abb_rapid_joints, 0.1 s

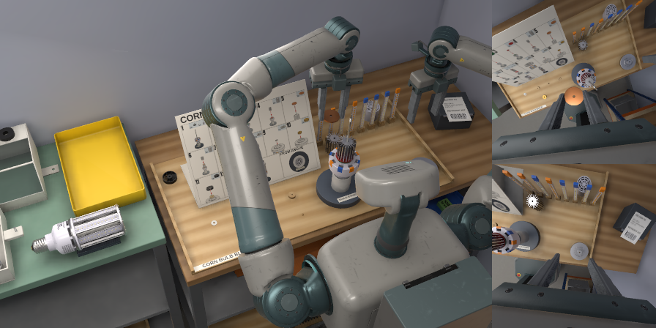R joints 126 67 -107 111 -71 101 -135, 494 -415 247, 0 0 -100, -1 -100 0, 71. L joints 128 2 -95 81 128 -92 63, 508 -107 358, 0 0 -100, -26 -96 0, 44. Torso joints 570. Base. Camera -465 514 1468, 61 -23 -76, -38 -93 -2
T_ROB_R: MoveAbsJ [126.5,66.8,-106.7,111.5,-70.8,100.8,-135.1], vmax, fine, tool0;
T_ROB_R: g_MoveTo 71.1;
T_ROB_L: MoveAbsJ [127.8,1.6,-95.3,81.3,127.7,-92.1,63.2], vmax, fine, tool0;
T_ROB_L: g_MoveTo 43.9;
Set_torso [569.8];
Set_base [0.0,0.0,0.0];

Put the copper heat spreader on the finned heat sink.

T_ROB_R: MoveAbsJ [126.4,66.8,-106.7,111.4,-70.8,100.7,-135.1], vmax, fine, tool0;
T_ROB_L: MoveAbsJ [129.3,-4.9,-94.1,72.4,129.4,-94.7,62.4], vmax, fine, tool0;
T_ROB_L: g_MoveTo 40.2;
Set_base [0.1,0.0,0.0];
